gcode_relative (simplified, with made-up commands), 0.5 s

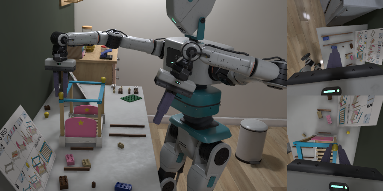R 641 -225 275, 0 0 -100, 84 -54 0, 26. L 477 336 345, 32 -15 -94, 85 -40 35, 0. Base. Camera 1041 1140 772, -50 -80 -33, -86 51 6

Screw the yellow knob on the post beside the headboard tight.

T1 G91 G1 X0.7 Y-1.2 Z-1.1 A0.0 B0.1 C-59.8 S0.0
